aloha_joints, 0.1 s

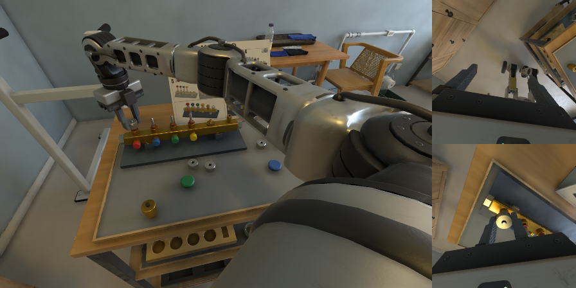R joints 86 23 -83 49 -96 92 -164, 599 -215 929, 0 0 -100, 16 -99 0, 31. L joints -25 125 38 115 122 -84 43, 364 275 1073, 0 0 -100, 0 -100 0, 110. Torso joints 391. Base. Head -47 43. Camera 97 -60 1269, 50 -53 -69, -73 -69 0
[-0.435, 2.189, 0.667, 2.014, 2.132, -1.458, 0.745, 1.00, 1.507, 0.402, -1.443, 0.851, -1.683, 1.612, -2.862, 0.28, 0.391, 0.000, 0.000, 0.000, -0.814, 0.756]

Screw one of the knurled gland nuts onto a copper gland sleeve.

[-0.435, 2.188, 0.666, 2.014, 2.132, -1.458, 0.745, 1.00, 1.481, 0.406, -1.448, 0.856, -1.689, 1.580, -2.879, 0.23, 0.391, 0.000, 0.000, 0.000, -0.814, 0.756]
